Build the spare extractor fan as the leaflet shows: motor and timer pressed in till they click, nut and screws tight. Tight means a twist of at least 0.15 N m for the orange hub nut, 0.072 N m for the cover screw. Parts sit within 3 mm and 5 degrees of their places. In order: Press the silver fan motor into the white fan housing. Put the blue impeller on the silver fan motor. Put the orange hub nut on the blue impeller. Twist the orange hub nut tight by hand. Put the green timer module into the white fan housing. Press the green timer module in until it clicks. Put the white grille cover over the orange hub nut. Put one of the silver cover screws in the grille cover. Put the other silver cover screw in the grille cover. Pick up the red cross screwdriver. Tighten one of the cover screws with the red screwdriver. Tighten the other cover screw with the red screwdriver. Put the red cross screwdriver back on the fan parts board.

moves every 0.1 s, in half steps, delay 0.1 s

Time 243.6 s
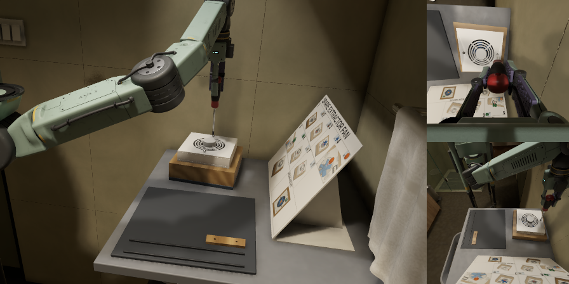C523 R509562510501599513495487599031e477542427

R500510500500544506500
R499506502501594513500
R501506502501620517500
R501506502501626517500
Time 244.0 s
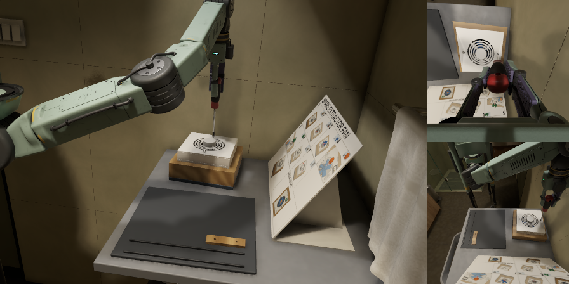C523 R509562510502599513532487594031e477541427

R502506501501628517500
R502506501501626517500
R504506501501626517500
R502506501501624517500
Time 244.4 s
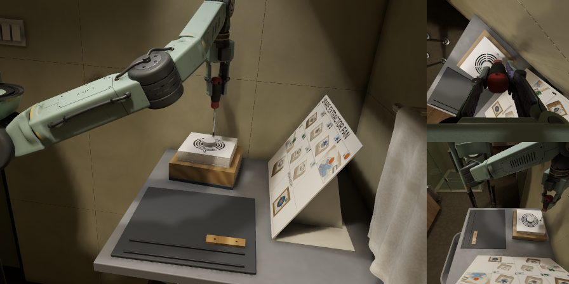C523 R509562510502599513594494533031e476538426

R502506501501626517500
R502506501501628517500e500500500
R502506501501628519500
R502506501501628517500
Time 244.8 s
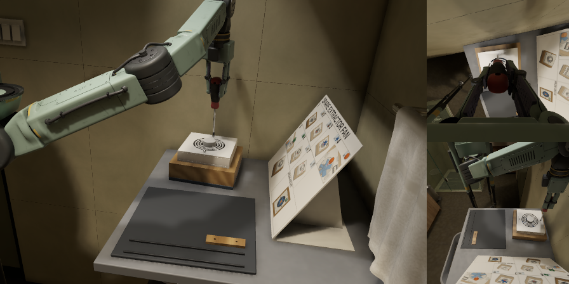C523 R509562510502599513591504458031e475537425

R501506498501628517500
R501506498501626517500
R500506500501626517500
R500506500501626517500
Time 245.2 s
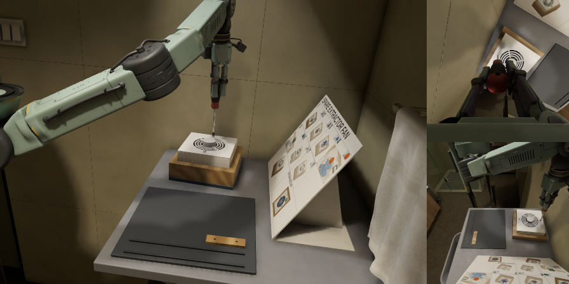C523 R509562509502599513523512403031e474534424

R500506500501628517500
R500506500501628519500e496494499
R500506500501626517500e506510502
R498506499501628517500
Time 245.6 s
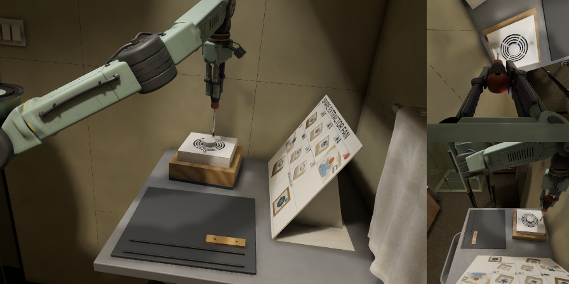C523 R509563509502599513430510429031e473532424

R498506499501628517500e499498498
R499506502501618517500
R499506502501576513500
R499506502500534506500
